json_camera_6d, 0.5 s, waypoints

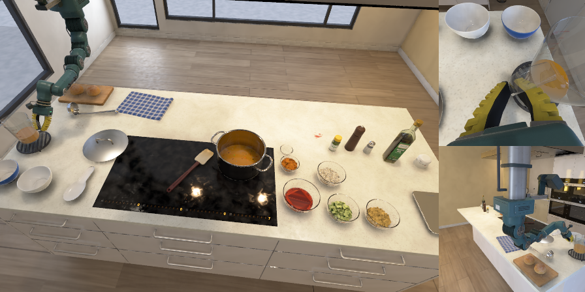R -985 -90 1359, -24 96 18, -97 -21 -15, 7. Base. Camera 1985, 1 -66 -75
{"arm": {"position": [-0.985, -0.090, 1.359], "rotation": [0.102, 0.207, -0.973, -0.967, -0.211, -0.146], "gripper": 0.007}, "base": [0.000, 0.000, 0.000]}

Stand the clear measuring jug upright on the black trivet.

{"arm": {"position": [-0.984, -0.070, 1.382], "rotation": [0.053, 0.202, -0.978, -0.984, -0.158, -0.086], "gripper": 0.002}, "base": [0.000, 0.000, 0.000]}
